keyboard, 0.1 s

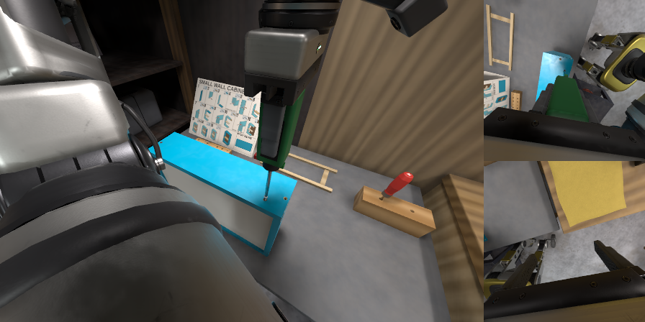R 456 205 -129, 1 100 0, 82 -1 -57, 110. L 49 134 188, 0 100 0, -48 0 -87, 42. Base. Head 50 44. Camera 543, 0 69 72, 100 0 0

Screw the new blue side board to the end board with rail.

L> x10
